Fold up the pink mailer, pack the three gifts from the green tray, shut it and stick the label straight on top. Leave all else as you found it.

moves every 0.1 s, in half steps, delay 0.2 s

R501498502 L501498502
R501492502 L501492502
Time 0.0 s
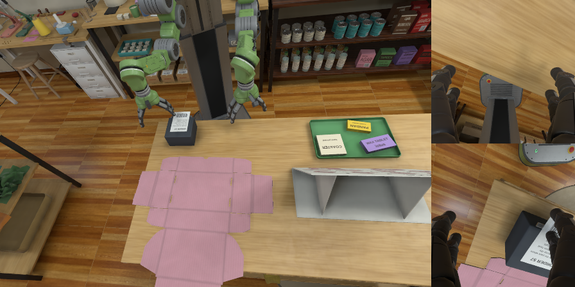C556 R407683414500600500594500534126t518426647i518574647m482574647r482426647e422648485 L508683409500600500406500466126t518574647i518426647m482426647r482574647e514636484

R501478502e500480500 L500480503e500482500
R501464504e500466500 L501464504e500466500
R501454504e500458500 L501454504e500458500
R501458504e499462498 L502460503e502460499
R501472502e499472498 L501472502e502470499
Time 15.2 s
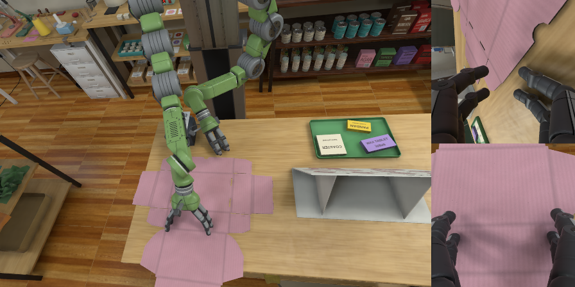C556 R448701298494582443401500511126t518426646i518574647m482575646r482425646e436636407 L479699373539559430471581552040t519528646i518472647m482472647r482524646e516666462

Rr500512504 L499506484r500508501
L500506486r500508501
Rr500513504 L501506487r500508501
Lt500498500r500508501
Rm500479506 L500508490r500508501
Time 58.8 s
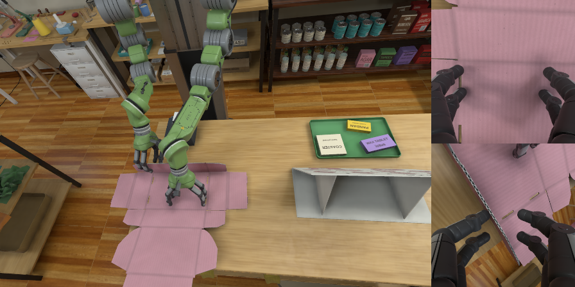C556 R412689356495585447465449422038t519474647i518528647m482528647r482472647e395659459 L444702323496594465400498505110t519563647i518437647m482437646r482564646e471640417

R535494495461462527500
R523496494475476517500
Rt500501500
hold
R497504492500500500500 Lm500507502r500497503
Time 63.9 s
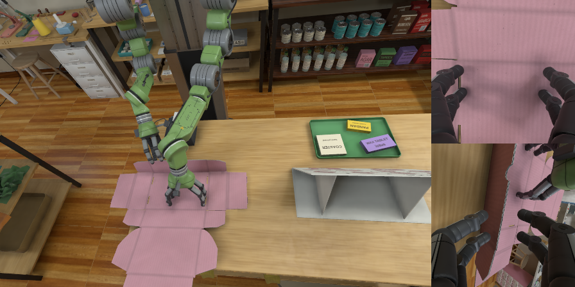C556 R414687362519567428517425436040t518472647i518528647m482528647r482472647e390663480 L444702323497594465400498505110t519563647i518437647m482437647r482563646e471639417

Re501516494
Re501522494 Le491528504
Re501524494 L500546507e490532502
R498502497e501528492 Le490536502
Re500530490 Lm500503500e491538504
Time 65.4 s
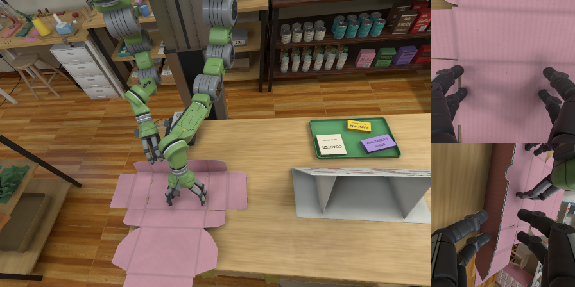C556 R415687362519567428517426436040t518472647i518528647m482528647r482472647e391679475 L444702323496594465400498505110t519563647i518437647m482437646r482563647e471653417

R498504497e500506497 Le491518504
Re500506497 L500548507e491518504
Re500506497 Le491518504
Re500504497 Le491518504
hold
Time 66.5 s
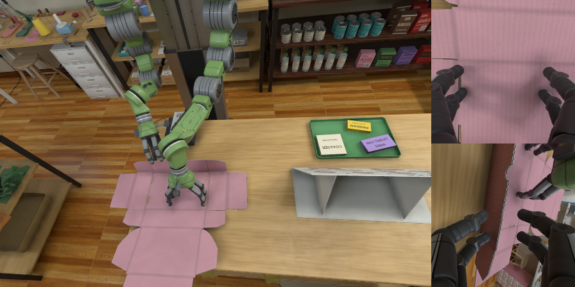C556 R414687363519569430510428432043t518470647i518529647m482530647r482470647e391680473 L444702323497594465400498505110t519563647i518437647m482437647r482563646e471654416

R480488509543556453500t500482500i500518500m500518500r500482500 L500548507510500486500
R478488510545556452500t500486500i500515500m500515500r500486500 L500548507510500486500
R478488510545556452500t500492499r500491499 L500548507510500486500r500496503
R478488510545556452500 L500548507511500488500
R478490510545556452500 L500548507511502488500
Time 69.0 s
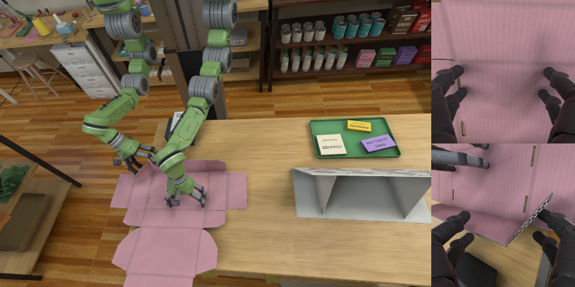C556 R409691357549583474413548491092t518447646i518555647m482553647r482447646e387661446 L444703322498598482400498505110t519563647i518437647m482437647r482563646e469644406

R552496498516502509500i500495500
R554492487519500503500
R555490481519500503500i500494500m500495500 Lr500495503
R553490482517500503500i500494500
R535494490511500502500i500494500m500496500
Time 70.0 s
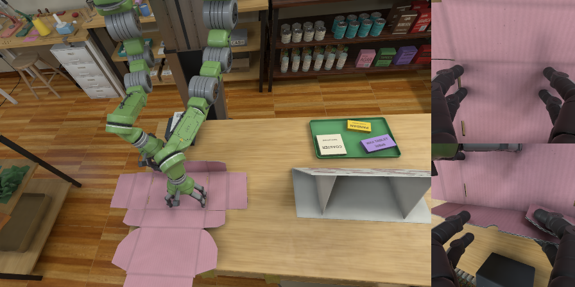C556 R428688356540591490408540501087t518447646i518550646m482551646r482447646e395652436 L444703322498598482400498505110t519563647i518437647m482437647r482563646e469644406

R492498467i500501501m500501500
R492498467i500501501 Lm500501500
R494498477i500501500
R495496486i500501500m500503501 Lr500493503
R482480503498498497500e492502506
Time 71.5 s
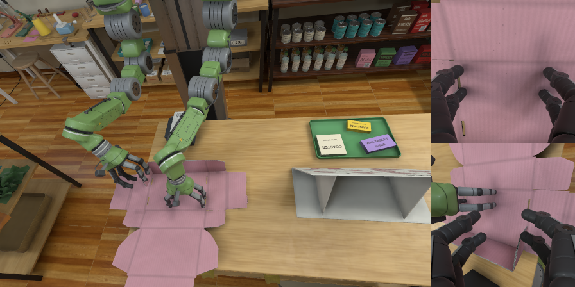C556 R398677327547578459412543482049t518465646i518530646m482530647r482470646e381652424 L444703322498598482400498504110t519563647i518437647m482437647r482564646e469644406

R444556427476500500500t500501500i500499500m500498500r500501500
R457576442488502501500t500504499i500495499m500495499r500505499 Lr500491503
R466584455t500501501i500504501m500504501r500497501
R479558473
R493526490t500500501 Lr500490503
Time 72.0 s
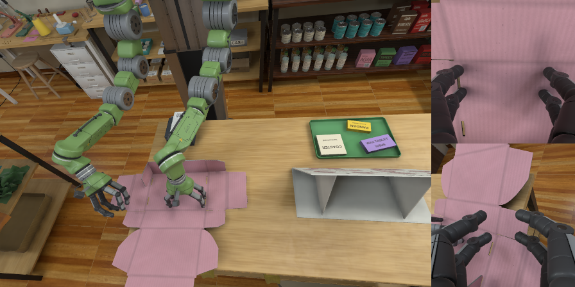C556 R385689309548569445412540473038t518471646i518525646m482525646r482474646e374655416 L444703322498598482400498504110t519563647i518437647m482437647r482563646e469644406

Rm500501500
R503504500498500501500r500499500
hold
Lm500502501
hold
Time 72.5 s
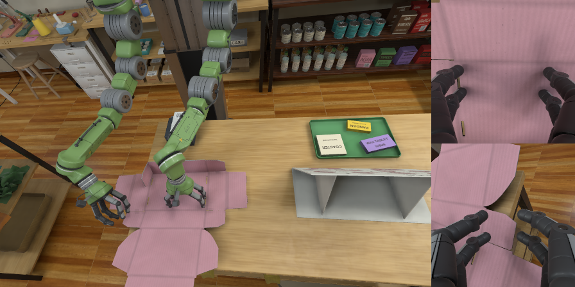C556 R383694307547568444412539473040t518472647i518528647m482528647r482472647e374655416 L444703322498598482400498504110t519563647i518437647m482436647r482563646e469644406

hold
R502500499 Lm500502500r500490504
R503498500
Lm500503500
hold
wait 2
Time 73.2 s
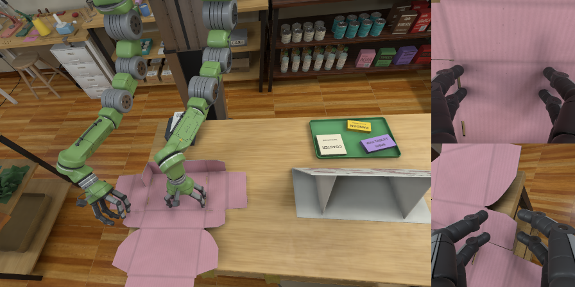C556 R384693308547568444412539473040t518472647i518528647m482528647r482472647e374655416 L444703322497598482400498504110t519563647i518437647m482437646r482564647e469644406

R503514493 Lr500488503
R504524488500498500500 Lm500501501
R504528485
R504526485500498500500
R509518492
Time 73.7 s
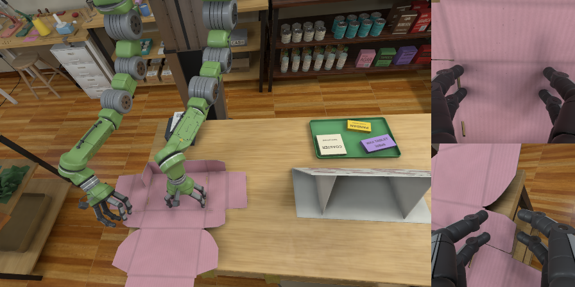C556 R384697306548568445412539472040t518472647i518528647m482528647r482472647e374655414 L444703322497598482400498504110t519563647i518437647m482437646r482563646e469644406

R512508496
R514504500
R514498500 Lm500503502
R511486502
R509474503
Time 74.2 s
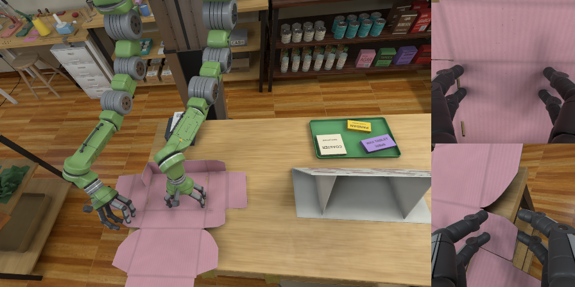C556 R387699305548568445412539472040t518472647i518528647m482530647r482472647e375655414 L444703322497598482400498504110t519563647i518437647m482436646r482563646e469644406

R511470505m500496500e505502507 Lr500489504
R513468505e506502505 Lm500504501
R516468506m500495500e505500504
R519470503t500503500i500497500m500499500r500503500e508498504
R529470504t500506500i500495500r500505500 Lm500503500
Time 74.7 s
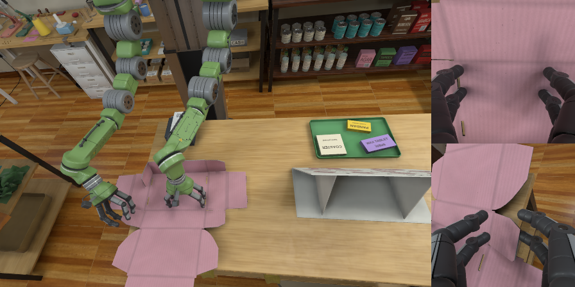C556 R390691306548568445412539472040t518472647i518528647m482530647r482472647e377656416 L444703322498598482400498504110t519563647i518437647m482437647r482564647e469644406

R543468502i500495500m500501500 Lm500503500
R553476502t500505500i500495500r500505500
R558484499t500503499i500496499m500493499r500504499
R560498495t500510496i500486495m500481495r500514495 Lr500488503
R559510490t500516493i500477490m500471490r500523490 Lr500487503
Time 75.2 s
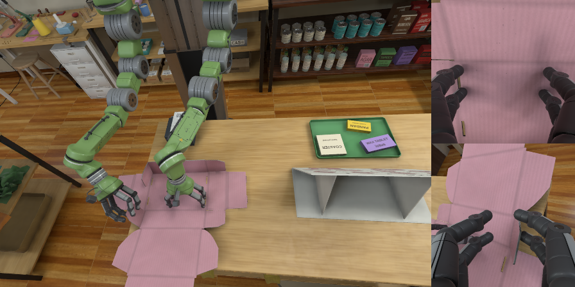C556 R403684307548568445412539472025t518480646i518521646m482529647r482479646e382655417 L444703322497598482400498504110t519563647i518437647m482437646r482564647e469644406

R554524487t500513495i500481492m500477492r500519492
R547532484t500492503i500510504m500504503r500491504
R541544486t500488505i500516507m500513507r500483507
R534548486m500516507r500483506
R523544491m500511504r500493502 Lr500487504
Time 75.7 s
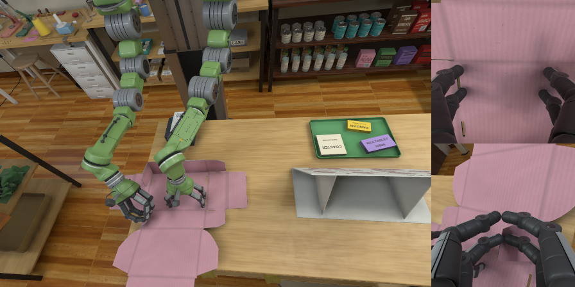C556 R416691304548568445412539472020t518481646i518517645m482518646r482482646e388656415 L444703322497598482400498504110t519563647i518437647m482437646r482564646e469644406

R513536494m500508503r500500501
R505522497m500505502r500502500
Lr500486504
Rm500502500
Rm500501500
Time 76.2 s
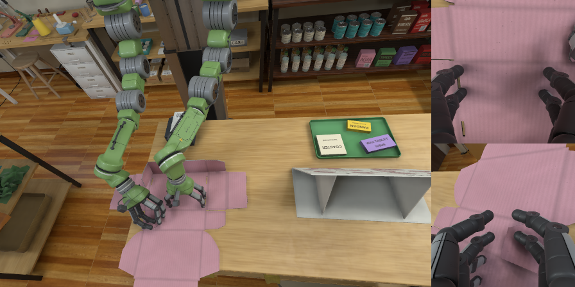C556 R418697303548568445412539472025t518480646i518520646m482524648r482479647e389657414 L444703322497598482400498504110t519563647i518437647m482437646r482564646e469644406

Lm500503502
R500504500m500500501
R492482503m500499500
R479456505t500497500i500503500m500502499r500497499
R460446501t500492500i500508500m500507499r500493499
R446454496m500507499r500493500 Lm500503501
R440462491m500504499
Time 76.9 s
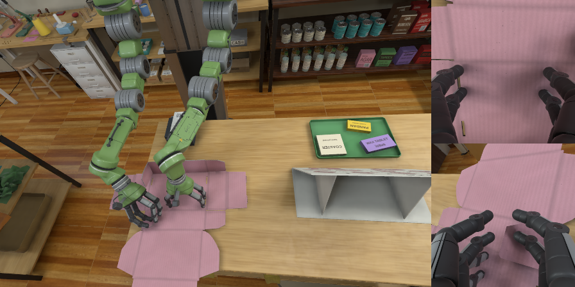C556 R414689304548568445412539472030t518477646i518523646m482525647r482477646e387655414 L444703322498598482400498504110t519563647i518437647m482437647r482564647e469644406

R442464487m500500499
R464480491m500499500 Lr500486504
Lm500503500
R499502498
Lr500486503
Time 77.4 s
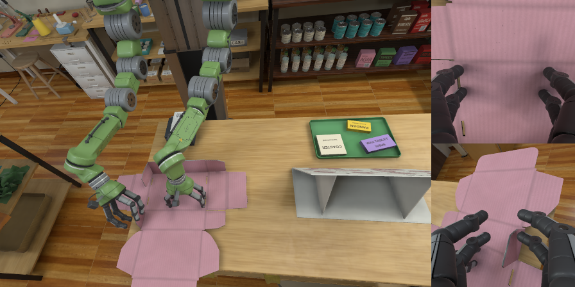C556 R403682302548568445413539472040t518472646i518528646m482528646r482472647e382650412 L444703322498598482400498504110t519563647i518437647m482437647r482563647e469644406

Lr500485503
hold
R502508486490490490500
R508516465470476475500 Lm500504501
R510532466460468467500
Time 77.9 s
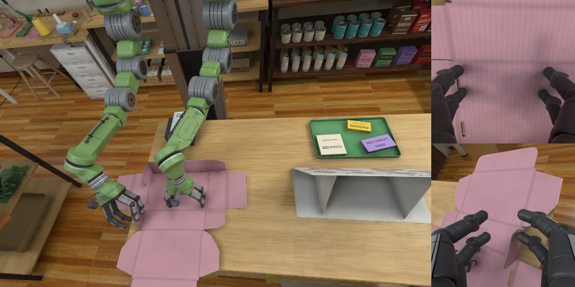C556 R403682301552565445414541468040t518472646i518528646m482528647r482472647e381650411 L444703322497598482400498504110t519563647i518437647m482436646r482563646e469644406

R519548489461468471500
R519540513471478479500 Lr500485504
R513516530486490490500
R505494535
R502484535
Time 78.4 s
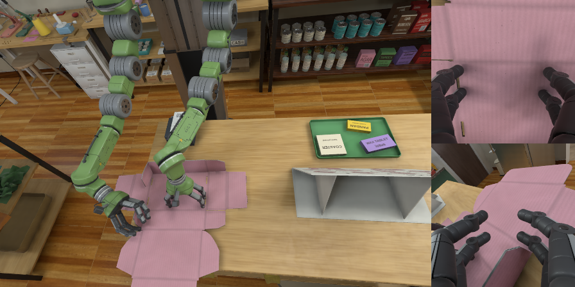C556 R408689300575537445433544440040t518472646i518528646m482528647r482472647e377655409 L444703322497598482400498504110t519563647i518437647m482436646r482563646e469644406

R502486535502500499500 Lm500505502
R502488535m500496499
R501490536m500495499
R502492538m500494499
R503496539m500494499
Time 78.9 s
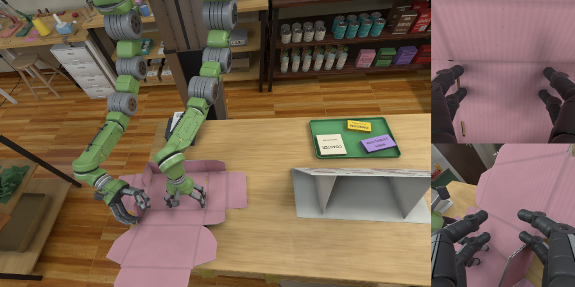C556 R408682309575536444433542439040t518472646i518528646m482531647r482472647e378662418 L444703322498598482400498504110t519563647i518437647m482437647r482563646e469644406

R503500539m500494499
R501504533m500494499 Lr500484505
hold
R500512493
R500518466
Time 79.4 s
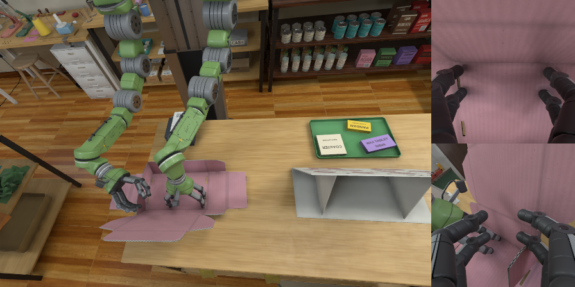C556 R408680316575536444433543439040t518472646i518528646m482526646r482472647e379666425 L444703322497598482400498504110t519563647i518437647m482437647r482563647e469644406

R499522450m500499500
R498528445 Lr500484503
R497526443m500501500
R499520442m500501500
R487492470509504503500t500495500i500505500m500508500r500494500
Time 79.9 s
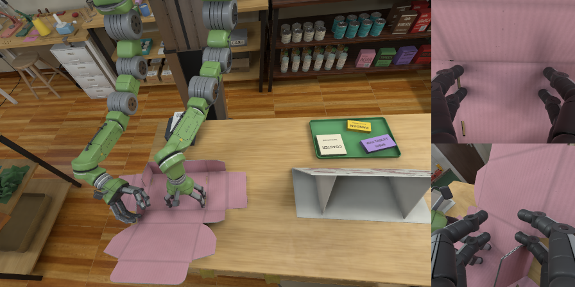C556 R408684305575536445434544439040t518472646i518528646m482525646r482472647e377659414 L444703322497598482400498504110t519563647i518437647m482437647r482563647e469644406

R466456524520510508500t500490500i500510500m500512500r500490500 Lm500505501
R450432564530516511500 L505534514t500494500i500505500m500506500r500491501
R444428578534518510500r500494500e493508549 L505510514t500489500i500510500m500511500r500488500
R442442584537520501500e489504547 L511492512498502487500t500489500i500511500m500512500e490506507
R444466598539528485500 L522476507492502491500t500492500i500511500m500499500r500485501
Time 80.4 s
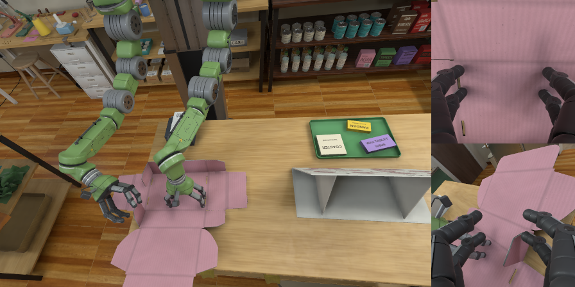C556 R398673311567551446426550454059t518463646i518537646m482536646r482463647e376656419 L444703323499599483400500504100t519558647i518441647m482438646r482564646e468644407

R445482609541532474500 L535470505486500498500t500495500i500504500r500493501
R445488614540534470500 L551472506483500500500i500504500r500495500
R452496614542536466500 L557478504482500503500t500504500i500506500m500511500r500493500
R468518612546540461500 L557484502481500504500t500492500i500523498m500531499r500476498
R480534611547544455500 L546488500485498503500t499500500i500500499m500504500r500499500
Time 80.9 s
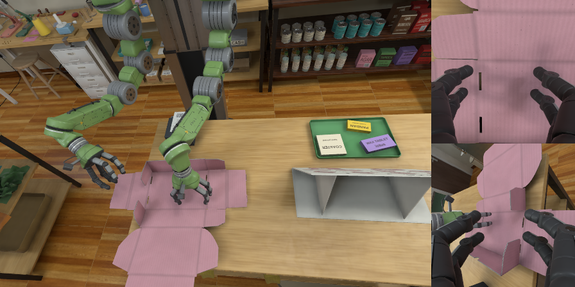C556 R383668342563556445436576504060t518462646i518538646m482537646r482462647e374661439 L455696323500596471400501504081t519551647i518454647m482444647r482547647e474650414

R488544613548548450500 L524494500t500498500i500495500m500499500r500505500
R495558591537538459500 Lt500501500m500495500
R500578549520518479500 Lt500500499m500501500
R501592516 Li500498500m500502500
R501594504
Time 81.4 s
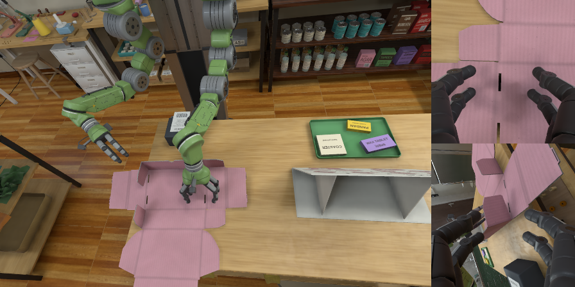C556 R381683363562553442468585543060t518462646i518538646m482537646r482462647e382667462 L460695323499594466400500503079t518548646i518453647m482452647r482547646e477653417

R500584500 Lt500500501
R500568490 Lt500500501
R501544477
R500518466
R500502458 L501508502
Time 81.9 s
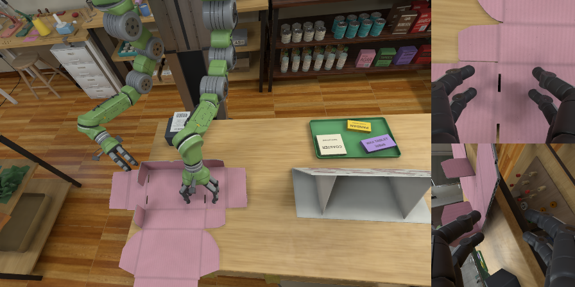C556 R380701360563553443468585543060t518462646i518538646m482537646r482462647e382672462 L460695323499594466400500503080t518548647i518453647m482452647r482547646e477653417

R498498455 L501524502
R500498466 L501536502
R501498484 L501538502
R503478500499498506500t500502500i500497500m500497500r500503499 L502538503
R506444505494490516500t500506499i500491499m500492499r500509498e500492493 L502540503
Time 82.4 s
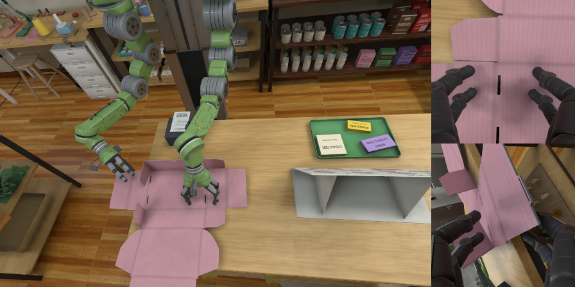C556 R380701351563553443468584543060t518462646i518538646m482537646r482462647e379671454 L459702322499594466400500503079t518548647i518452647m482452647r482548646e477656418

R517424503491480528500t500510499i500485498m500485498r500515498e501496494 L503546505e502514503
R530422498488474535500t500512498i500481496m500482497r500518497 L503548505e502510506
R544426496489470540500t500498501i500502501m500504502r500496502 Lr500501502
R558436496491470543500i500507501m500510502r500490502 Lr500502502
R568448496492474545500t500495501i500508502m500509502r500490502 Lm500503502
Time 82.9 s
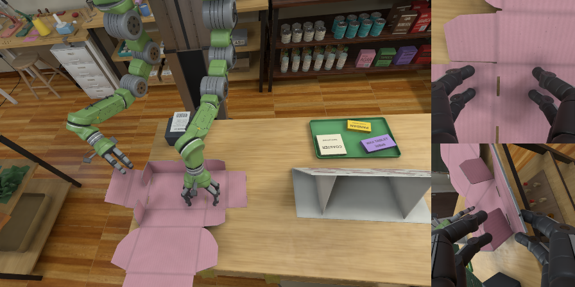C556 R385684352557564448441576528037t518473645i518526645m482523645r482477645e380667451 L459702322499594465400500503080t518548647i518452647m482450645r482547645e477655418

R577456495494474543500i500503500 Lr500502503
R579468494495476542500t500501500i500499500 Lr500503503
R573480493497478538500i500497500
R554490494499482527500i500495500 Lm500503503
R528496495i500494500
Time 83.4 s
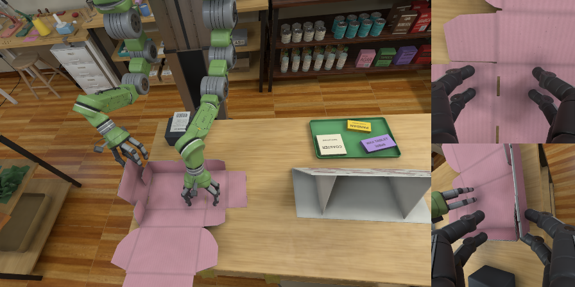C556 R405674353538581456411545506054t518468646i518538647m482532647r482468647e387662446 L459702322498594465400500503080t518548647i518452647m482451646r482547646e477655418

Ri500492499 Lm500503503
Ri500492499m500501500
R479504490i500492499 Lm500503502r500503502
R444506486i500492499
R419504486i500491499m500503501
